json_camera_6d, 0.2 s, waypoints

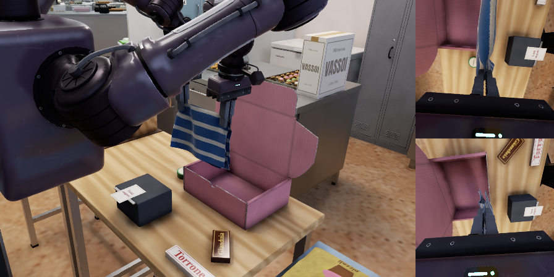R 46 -43 898, -9 88 47, -75 26 -61, 3. L -72 -94 1007, 2 94 35, -74 25 -63, 4. Base. Camera 603, 3 -91 -41
{"right": {"position": [0.046, -0.043, 0.898], "rotation": [0.660, 0.404, -0.634, -0.747, 0.255, -0.614], "gripper": 0.003}, "left": {"position": [-0.072, -0.094, 1.007], "rotation": [0.674, 0.240, -0.699, -0.738, 0.249, -0.627], "gripper": 0.004}, "base": [0.000, 0.000, 0.000]}

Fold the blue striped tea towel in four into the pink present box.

{"right": {"position": [0.045, -0.044, 0.898], "rotation": [0.660, 0.401, -0.635, -0.747, 0.256, -0.614], "gripper": 0.006}, "left": {"position": [-0.073, -0.095, 1.007], "rotation": [0.673, 0.237, -0.701, -0.739, 0.250, -0.625], "gripper": 0.003}, "base": [0.008, -0.033, -0.025]}
